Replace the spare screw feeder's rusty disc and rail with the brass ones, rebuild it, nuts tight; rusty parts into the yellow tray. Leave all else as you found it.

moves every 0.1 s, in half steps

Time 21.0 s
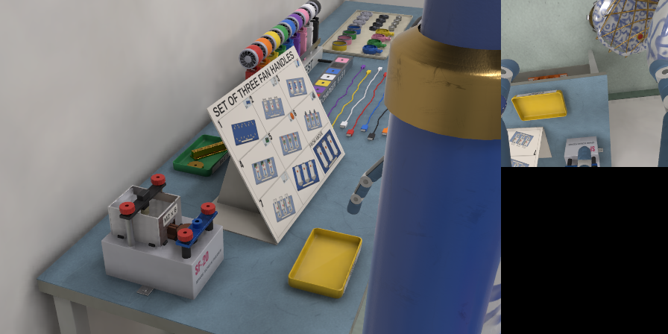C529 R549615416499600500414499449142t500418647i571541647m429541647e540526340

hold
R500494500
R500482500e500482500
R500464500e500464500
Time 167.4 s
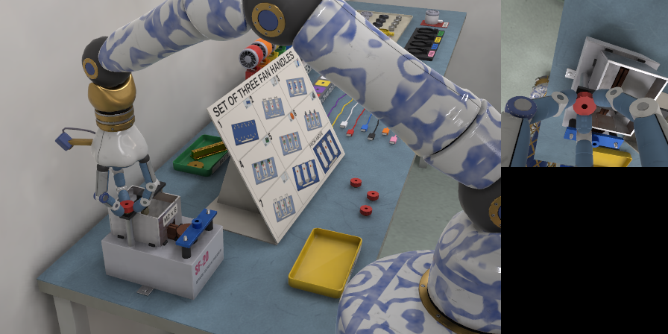C529 R442636461500600500549499587020t500482646i515510647m485508647e505542420

R500498500498382499500
R500498500498382499500
R500498500498380499500
R501498498498380499500
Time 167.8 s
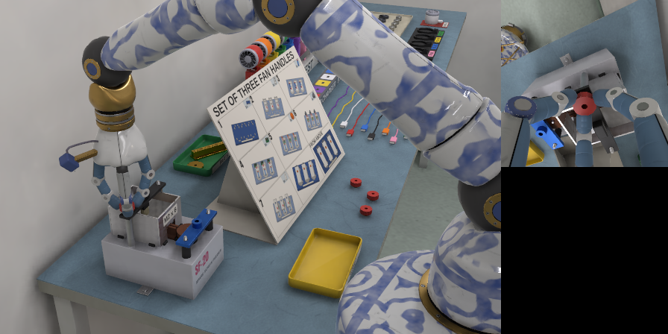C529 R442636461500600501476500597020t500482646i515510647m485508647e508541425

R501498498498382499500
R501498498498382499500
R501498498498380499500
R501500498498380499500t500513494i484487489m520492489
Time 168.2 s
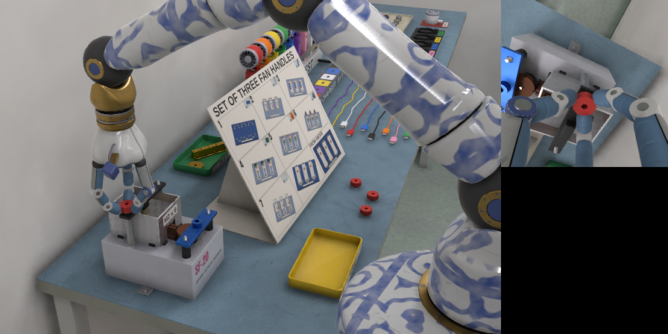C529 R442636461500600500407500536020t500482646i515510646m485508647e510541431

R501500498498382499500
R501498498498382499500
R501498498498380499500
R501498498500380500500
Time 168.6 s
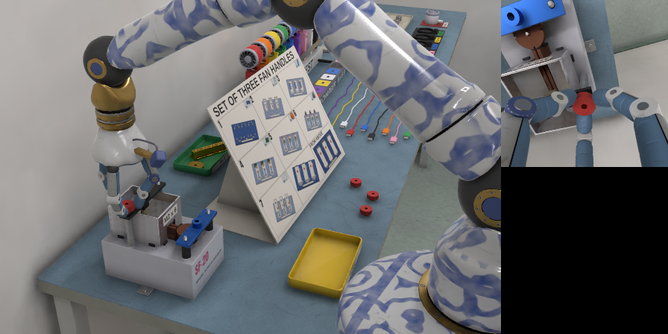C529 R442635461500600500412500453020t500482646i515509646m485509647e513542436

R501498498500380500500
R501498498499382497500
R500500500499382497500
R502498501500382500500
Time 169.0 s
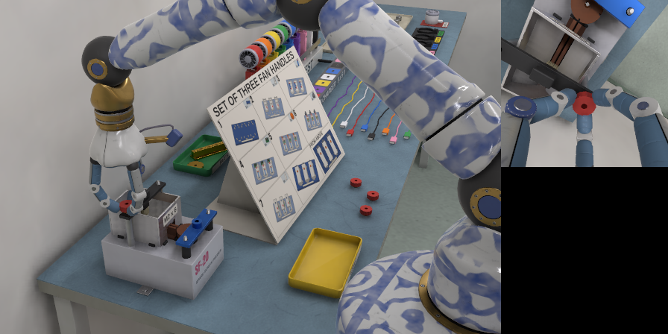C529 R442635461500600500478500403020t500482646i516509646m485509646e515544441

R503498499499380502500
R503500499500380500500
R500498500498380499500
R500498500498382499500
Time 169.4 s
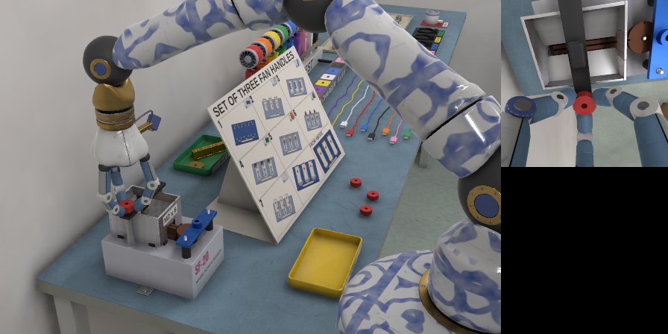C529 R442635461500600500559500419020t500482646i516509646m486509646e517546446

R500498500500382500500
R500498500500388500500
R502498501500428500500
R500496500500472500500
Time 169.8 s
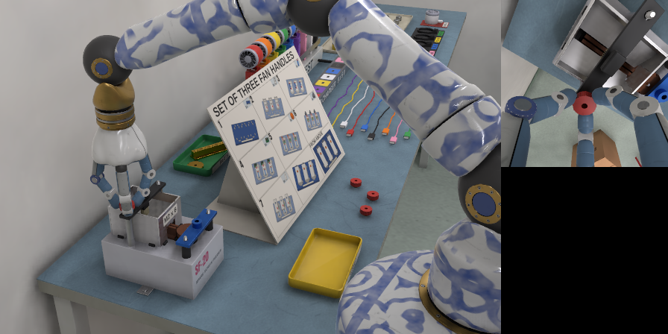C529 R442635461500600500595500470020t500482646i516508646m486509646e519548450

Rt500512495i485491492m515492492
Rt500509496i487493494m512493494
hold
hold
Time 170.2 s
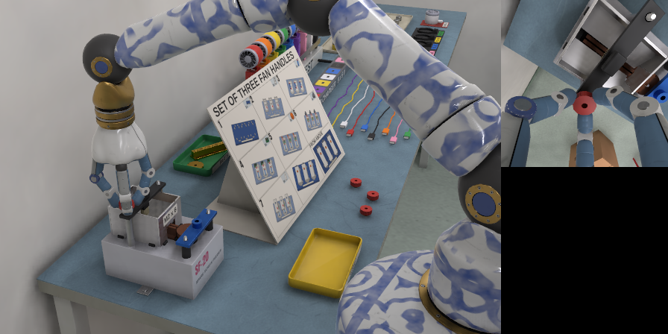C529 R442635461500600500596500471020t500481647i516509647m486509646e519548450

R510490503500502500500t500508497i489493495m511495495
R521482507500506500500t500507497i490494495m509495495
R548482517500512500500t500506497i491495496m508496496
R570488526500518500500
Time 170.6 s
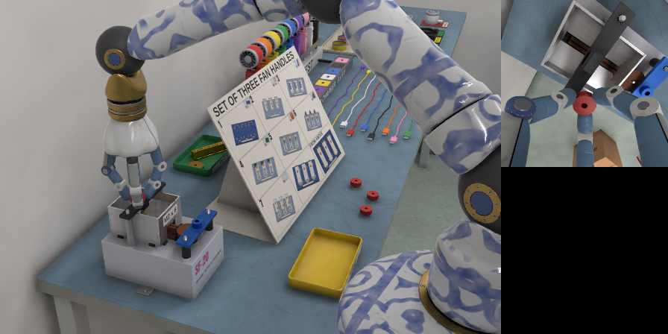C529 R449632463500600501594500465021t500481647i517509647m485509646e523544450

R593494534498522499500t500506498i492495497m507496497
R603496537498524499500
R606496539500526500500t500506498i491495496m508496496
R608498540500526500500t500507497i490494495m509496496
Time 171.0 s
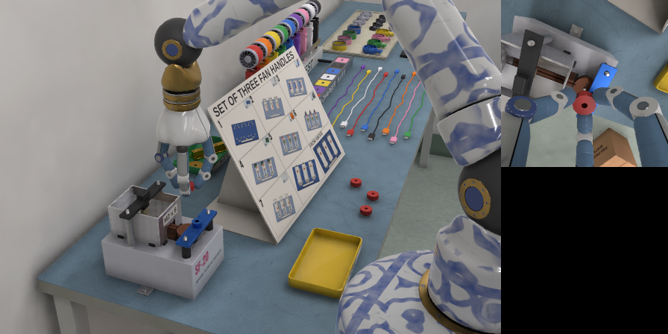C529 R470631471499600501586501449021t500481647i517509647m485509646e538534452

R608498540498526499500
R606498539498526499500t500505498i493496497m506497497
R606498539498526499500m507497497
R606500539499524497500m506497497
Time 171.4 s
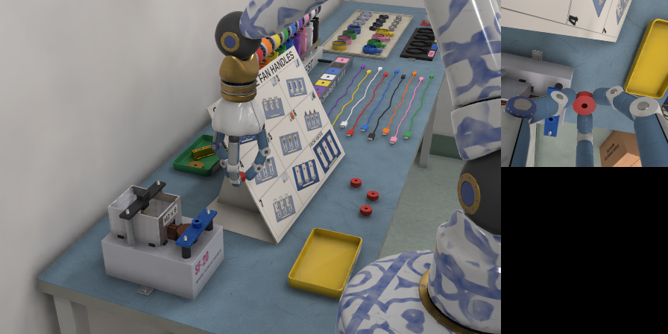C529 R492631479499600500575501434021t500481647i516509647m485509647e553526450

R606500539499526497500
R606500539501526498500
R608498540500526500500
R608498540500526500500
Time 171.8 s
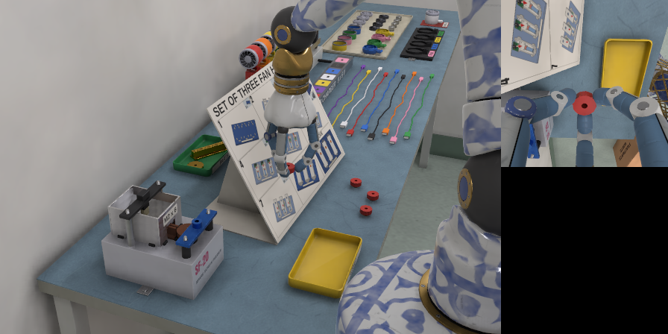C529 R515631487499600500561500421021t500481647i516510647m485509646e565522447

R606500539498526499500
R604502538499524497500e556500496
R596508536501522498500e559506504
R585516532501520498500
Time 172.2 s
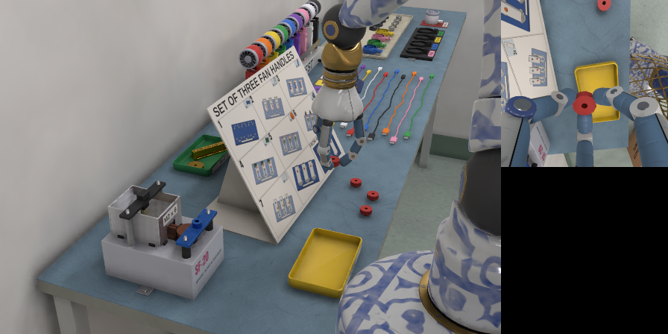C529 R535632495500600500547500412021t500481647i516510647m485509646e577521446

R570528526500520500500
R559542521500518500500
R548554517501518498500
R536564513501518498500
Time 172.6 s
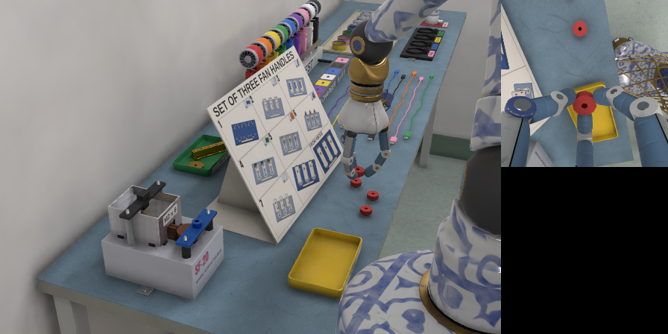C529 R547642500500600500534500406021t500481647i516510647m485509646e582524449

R521576507500518500500t500506498i492495496m508496497
R514588503500520500500t500506497i491495495m509496496
R506596501501522498500t500507497i490494495
R500598500501522498500
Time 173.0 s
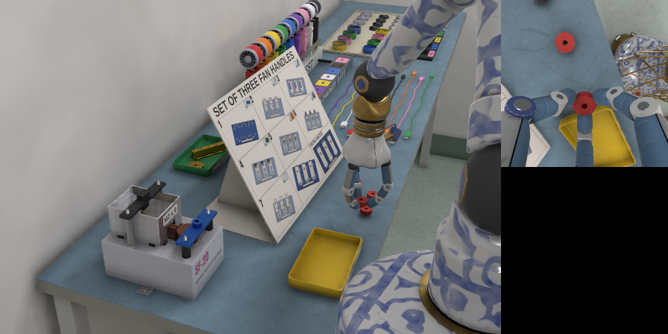C529 R550661501500600499520499402021t500481647i516510647m485509647e580533459

R498582499501518498500
R499560497502514501500
R501538498502508501500
R500524500
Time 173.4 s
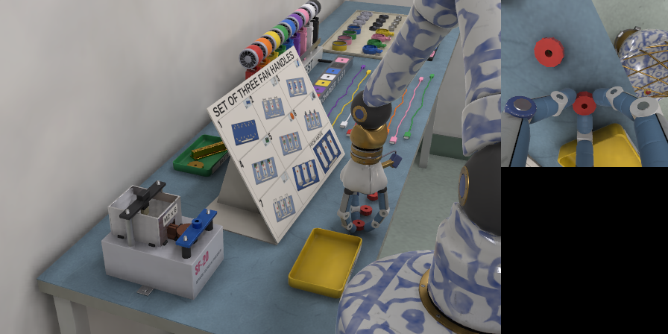C529 R550673500500600500512500401021t500481647i516510647m485509647e576541466

Rt500504498i494496497m507497497
Ri493496497
Rt500505498i492495496
Rt500506498i491494496m508496496
Rt500505498i493496497m507496497
Rt500501499i498499499m502499499
R500500500t500499500i501500500m499500500
Rt500498500i501501500m499501500
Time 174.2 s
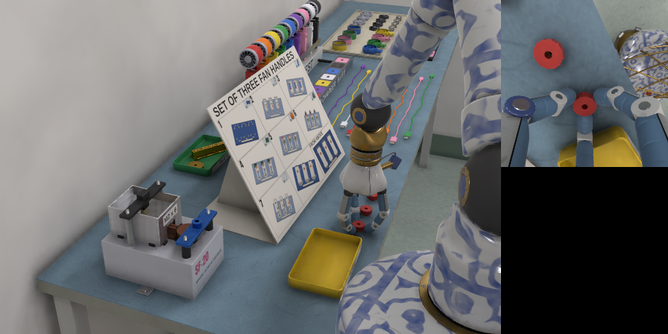C529 R550673501500600500512500401023t500481646i517510647m484510647e576542466

R500498500t500498500i502501500m498501500
R500484500t500497500i502501500m498501500
R500468500500502500500t500496500i503502500m497502500
R500452500500514500500t500497500m496502500
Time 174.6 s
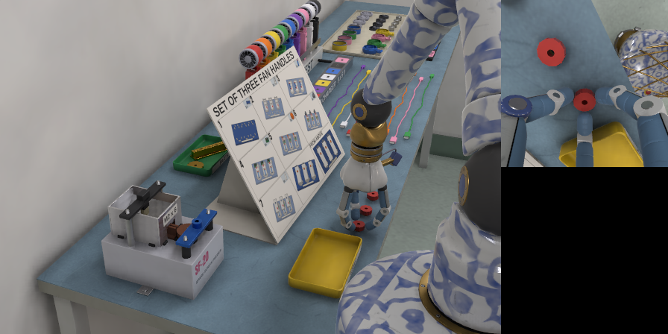C529 R550670501500600500511500401028t500477646i519512647m482511647e576540465

R500442500500526500500i502501500
R496430498500536500500
R495422497500542500500
R487424495498542499500
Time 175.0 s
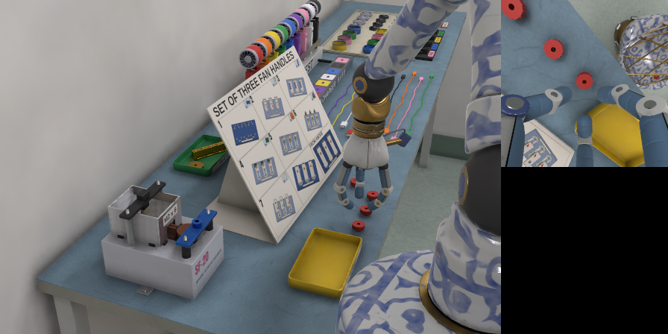C529 R549658500500600501491501400033t500476646i521513647m479512647e576530457

R480432491498540499500
R471442487500538500500
R464450483500536500500
R454460480500536500500
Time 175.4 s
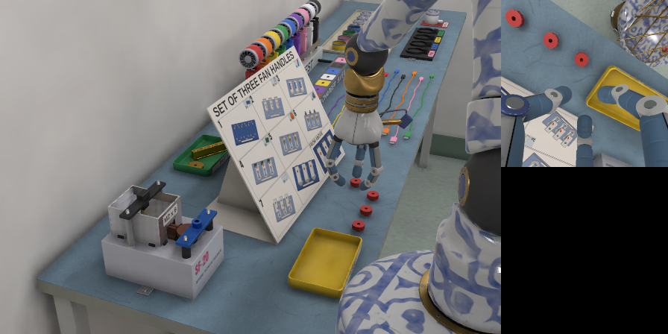C529 R543643497500600501460501408033t500476646i521513647m479512647e572523448

R445470475497538501500
R436480470497540501500
R430488465500544500500
R417494460500550500500
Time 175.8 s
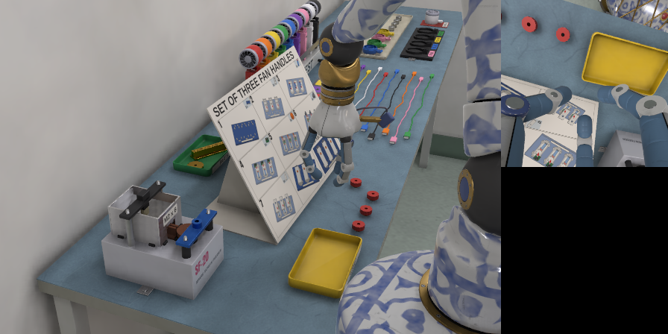C529 R531639491500600500436500424033t500476646i521513647m479512647e564520444

R407498454500556500500
R402500454500560500500
R400500453500562500500
R401500451499562502500
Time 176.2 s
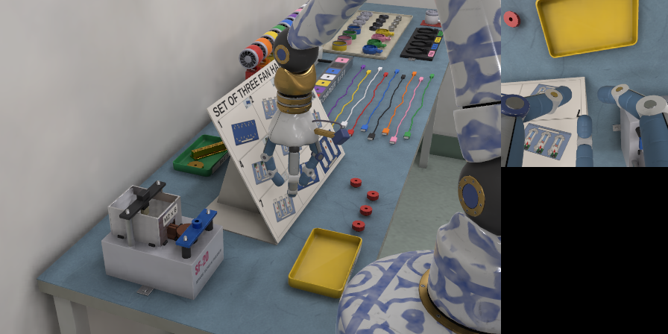C529 R511638482501600500410501457033t500476646i521513647m479512647e552520440

R399500450499562502500
R401502451500562500500
R400500453502560501500
R400500453502560501500
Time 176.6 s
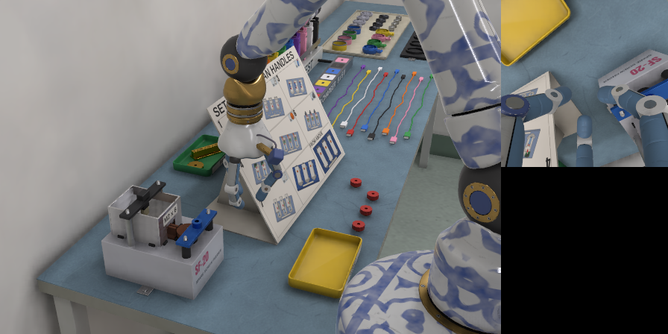C529 R490639471501600500400501499033t500476646i521513647m479512647e539522436

R405500453501558503500
R419500461499550502500
R436500470499540502500
R464500483500524500500
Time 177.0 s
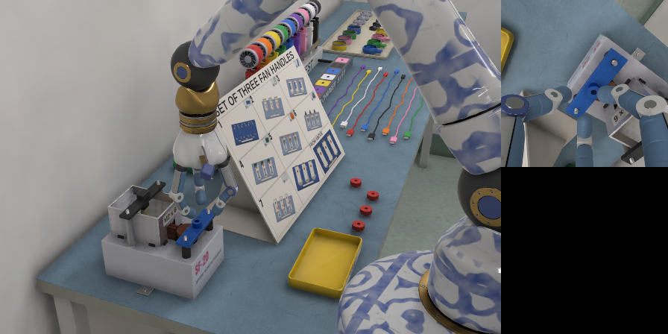C529 R473639463500600500406501535033t500476646i521513647m479512647e528526432

hold
hold
hold
R501514503t500502500i497498500m502498500
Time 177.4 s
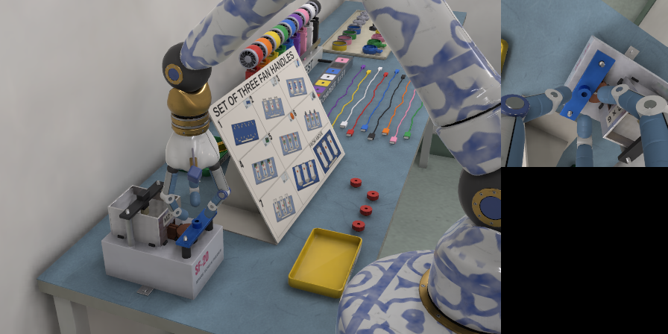C529 R471639462501600500408501539033t500476646i521513647m479512647e527526432

R500530504t500501500i497498499m503498499
R500534504500498500500t500505498i493496497m507496497
R499528502t500503500i499499500m502499500
Rt500502499i497498499m502499499
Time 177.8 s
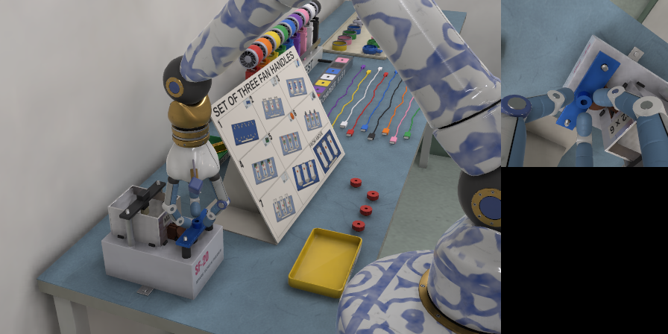C529 R471645463501600500407501538023t500479645i516510645m483509645e524529434

Rt500499502i502501502m499501502
R502500501t500500501i499499500m501499500
Rt500504499i495497498m505497498
Rt500501500i499499500m501500500
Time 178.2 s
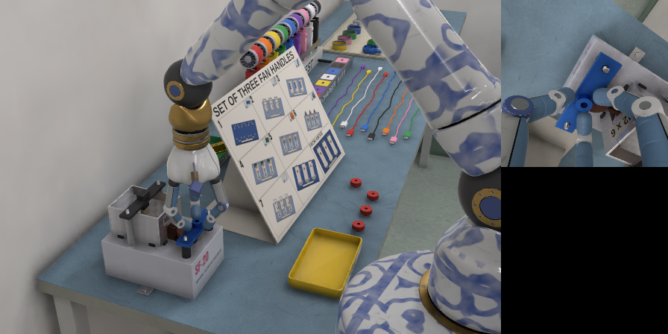C529 R471645463500600500407500538022t500480646i516509646m484509646e524530434

Rt500504498i496497498m504498498
Rt500503499i496498499m504498499
Rt500503501i499500502m501499502
R500500500i503502502m496502502
Rt500499500i499500500m500500499
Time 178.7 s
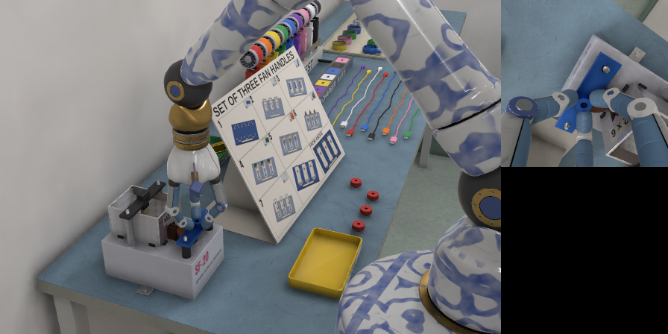C529 R471645463500600500407500538016t500483647i513508646m486508646e524529434

Rt500502498i496497497m505497497
Rt500504497i493496497m507496497
hold
Rt500504499
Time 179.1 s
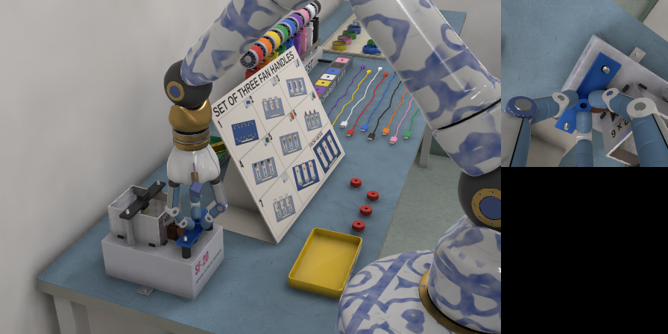C529 R471645463500600500407500538014t500484645i512507645m487507645e524530434

hold
hold
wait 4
R500486500
R500472500
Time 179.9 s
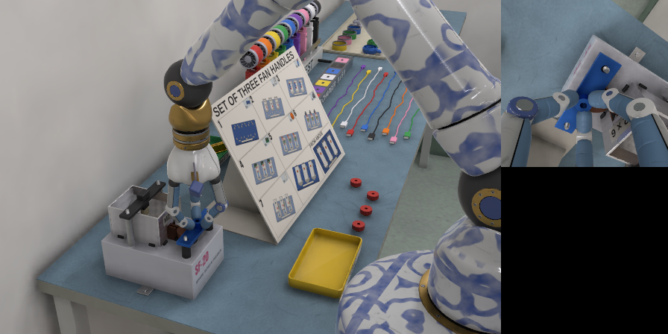C529 R471645463500600500407501538014t500484646i512507645m487507645e525529434

R500464500
R502464501
R510472503
R522484505
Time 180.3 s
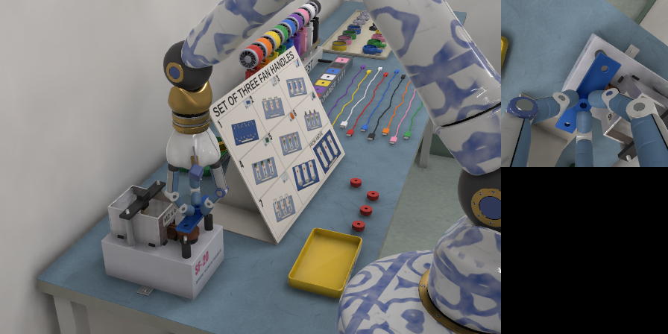C529 R472638463500600500407500538014t500484646i512507645m487507645e528526432

R540496510
R551502514
R555508516
R551512514
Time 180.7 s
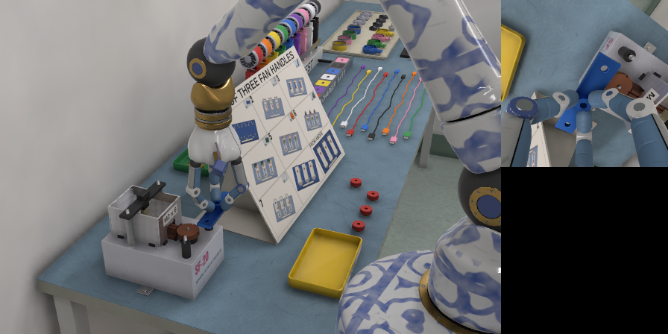C529 R481638466500600500407500538014t500484646i512507645m487507645e533523432

R548520512
R543524512500502500500
R538530509
R532536508
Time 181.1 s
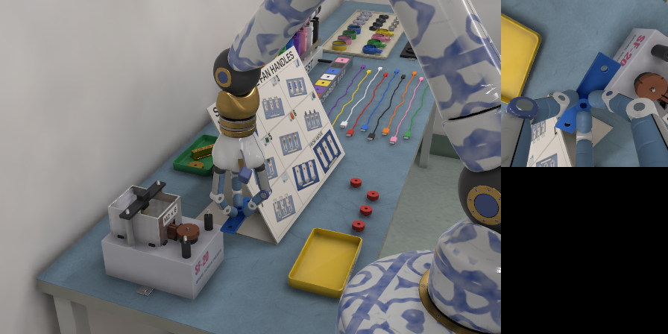C529 R490643468500600500408500539014t500484646i512507645m487507645e535523434

R526542507
R521546507
R516552504
R511560501
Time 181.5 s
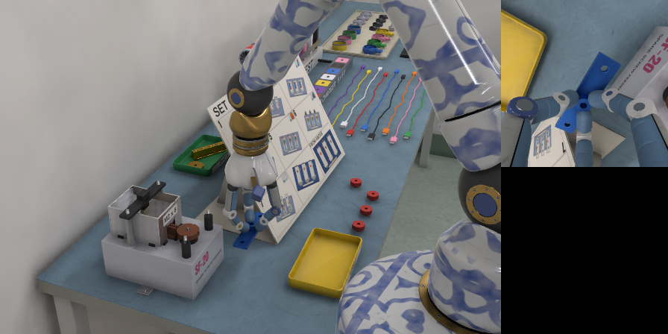C529 R495653470500600500408500539014t500484646i512507645m487507645e533526439

R506570501
R503574499
R500564500
R500548500
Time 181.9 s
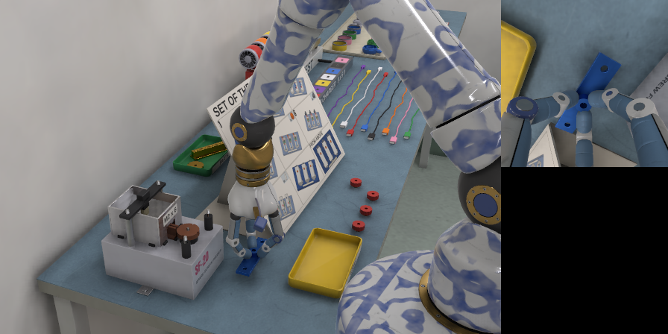C529 R496667470501600500408501539014t500484646i512507645m487507645e527535444

R500532500
R501522498
hold
Ri495499499m506497498
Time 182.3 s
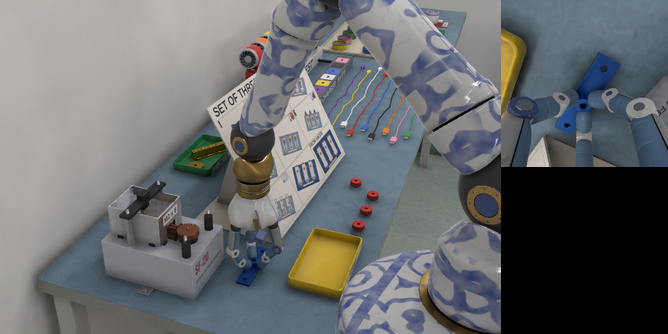C529 R496672470500600500408500539014t500484646i512506645m487507645e525538446

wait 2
Rt500502499i498499499m503499499
R500500500t500501500i500500499m500500499
Rt500499500i501501500m499501500
Rt500498500i501501500m498501500
Rt500497500i502501500m498501500
R500498500t500497500i503502500m497501500
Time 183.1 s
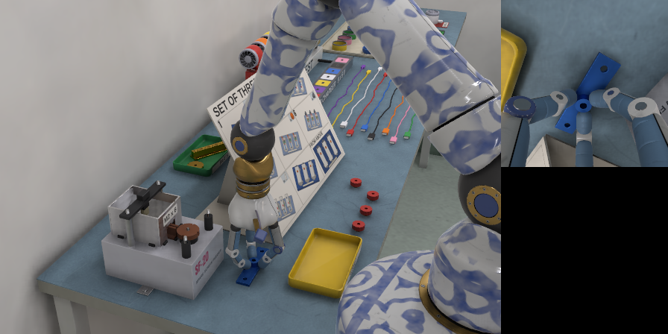C529 R496672470500600500408500539018t500481646i513507645m485508645e525538446

R500486500500502500500t500497500i505503500m496502500
R500468500t500497500i505503500
R500446500500506500500i504502501m497502501
R500430500500512500500t500498500i503502501m498502501
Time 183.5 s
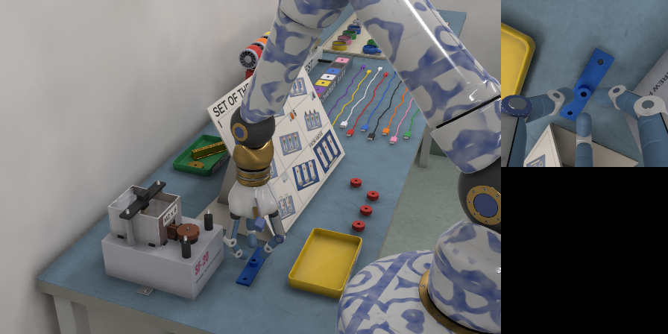C529 R496664470500600500409500542027t500478646i518510646m481510646e528534444

R500416500500516500500
R499410502500518500500m499501501
R495416502500516500500
R490428501498514499500
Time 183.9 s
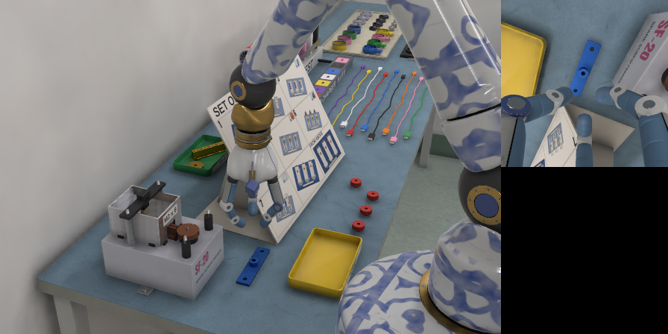C529 R495646470500600500415499552030t500477646i519511646m480511647e535524436

R483440502498512499500
R478446502500510500500
R471454503500510500500
R464458503500512500500
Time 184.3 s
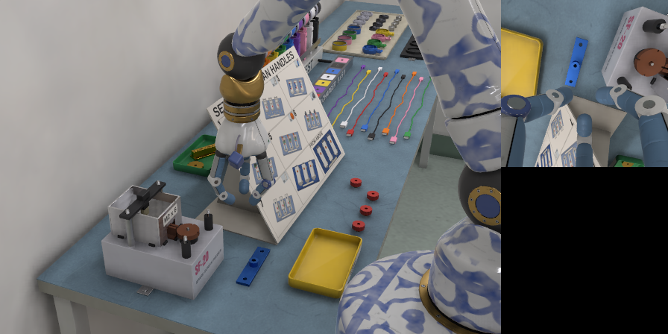C529 R490636470500600500419500559030t500477646i520511646m480511647e537520431

R454466505500512500500
R449472507500512500500
R441482505500512500500
R434488505500512500500
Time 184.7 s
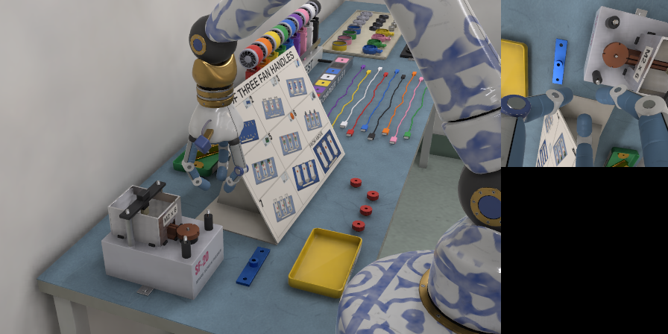C529 R479630471500600500425500566030t500477646i520511646m480511647e533522430

R419494507500514500500
R407498509500518500500
R398502509502520501500
R398502509502518501500
